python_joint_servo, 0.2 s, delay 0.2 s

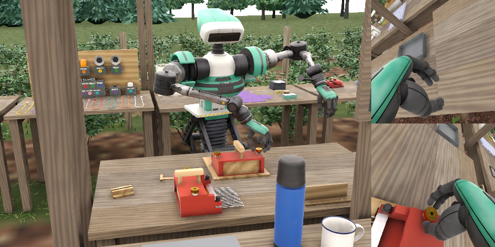R joints 94 39 -101 86 103 -43 -21, 553 -68 939, 0 -1 -100, 47 88 -1, 31, tips 15 24 124, 24 70 125, 6 69 125, -10 40 65, -21 39 59. L joints 32 103 -34 126 69 -49 45, 431 378 1008, 0 1 -100, -100 -8 0, 32, tips 15 -23 124, 24 -70 126, 6 -70 125, -10 -40 66, -21 -39 59. Torso joints 292. Base. Camera 1879 -911 1505, -90 35 -28, 37 93 -3
right.servo_j([1.633, 0.674, -1.771, 1.497, 1.795, -0.752, -0.374])
right.gripper.move(0.031)
right.move_thumb(0.015, 0.024, 0.124)
right.move_index(0.024, 0.070, 0.125)
right.move_middle(0.006, 0.069, 0.125)
right.move_ring(-0.010, 0.040, 0.065)
right.move_little(-0.021, 0.039, 0.059)
left.servo_j([0.553, 1.804, -0.601, 2.201, 1.207, -0.857, 0.794])
left.gripper.move(0.032)
left.move_thumb(0.015, -0.023, 0.124)
left.move_index(0.024, -0.070, 0.126)
left.move_middle(0.006, -0.070, 0.125)
left.move_ring(-0.010, -0.040, 0.066)
left.move_little(-0.021, -0.039, 0.059)
torso.move(0.292)
base.move(0.000, 0.000, 0.000)

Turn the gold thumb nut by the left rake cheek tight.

right.servo_j([1.455, 0.402, -1.461, 0.956, 2.042, -1.372, -1.425])
right.gripper.move(0.030)
right.move_thumb(0.014, 0.024, 0.124)
right.move_ring(-0.010, 0.040, 0.066)
left.servo_j([0.551, 1.803, -0.603, 2.199, 1.206, -0.855, 0.792])
left.move_index(0.024, -0.071, 0.125)
left.move_middle(0.006, -0.071, 0.125)
left.move_ring(-0.010, -0.040, 0.065)
torso.move(0.293)
